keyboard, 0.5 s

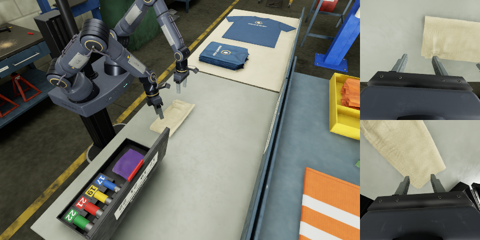R -119 782 783, 20 95 -22, 43 -29 -86, 56. L 4 760 988, -1 100 -4, -49 -4 -87, 66. Base. Camera 855, -1 73 69, 100 1 0

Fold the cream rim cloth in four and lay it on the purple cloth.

R> d27 r8 w15 i6 e20 j1 z21 L> d25 r24 w18 k2 z16
